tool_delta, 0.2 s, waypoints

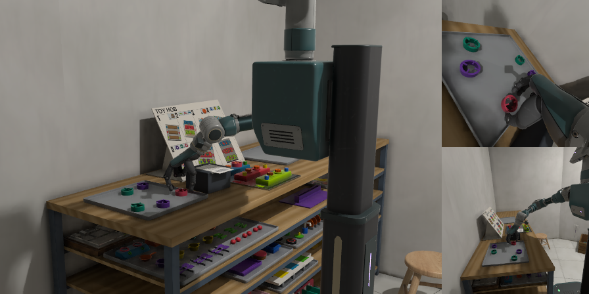R -133 452 1577, 1 100 0, -98 1 19, 51, tips 15 13 124, 24 79 126, 6 80 125, -10 40 66, -21 39 60. Base. Camera 484, 0 20 98, 100 0 0

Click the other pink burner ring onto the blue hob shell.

R501500509500500500501t500500500i500500500m500500500r500500499l500500500 B500500500
